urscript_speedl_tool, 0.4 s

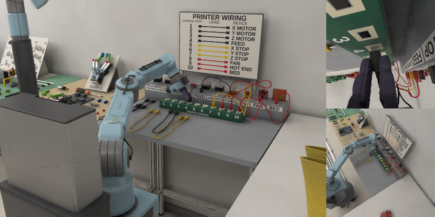R 120 499 1532, 54 78 -31, 51 -1 86, 12. Base. Camera 1419, 0 34 94, 100 1 0

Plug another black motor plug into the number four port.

speedl(in_tool([0.017, 0.000, 0.021, 0.00, 0.00, 0.00]), a=5)
rq_move(234)
set_base([0.000, 0.000, 0.000])
